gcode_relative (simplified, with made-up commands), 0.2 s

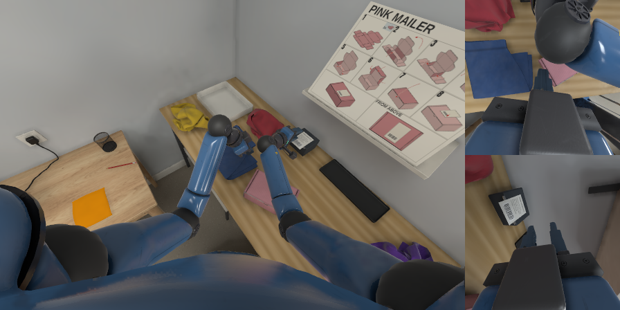R 686 -244 228, 62 -70 -35, 24 -26 94, 31. L 533 -24 274, 22 -47 -85, -91 -42 -1, 0. Base. Camera 101 6 888, 55 5 -83, 9 -100 0

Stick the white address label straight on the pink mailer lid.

T1 G91 G1 X16.2 Y-5.2 Z10.5 A-0.2 B-0.8 C-2.4 S31.0
T2 G91 G1 X12.2 Y-7.0 Z9.9 A0.5 B0.7 C-4.6 S0.0
